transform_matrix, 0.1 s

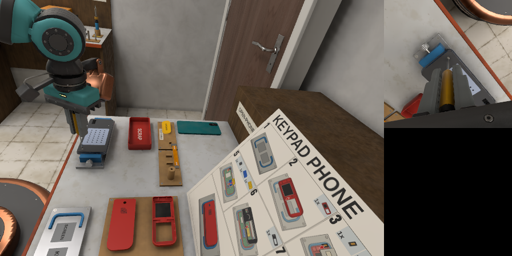R 394 127 99, 0 0 -100, -95 30 0, 14. Camera 628 -303 450, 8 82 -57, 99 1 15
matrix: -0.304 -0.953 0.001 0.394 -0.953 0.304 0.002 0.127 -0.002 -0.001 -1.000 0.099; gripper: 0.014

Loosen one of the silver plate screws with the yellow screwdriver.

matrix: -0.826 -0.564 0.001 0.393 -0.564 0.826 0.001 0.127 -0.001 0.000 -1.000 0.099; gripper: 0.000
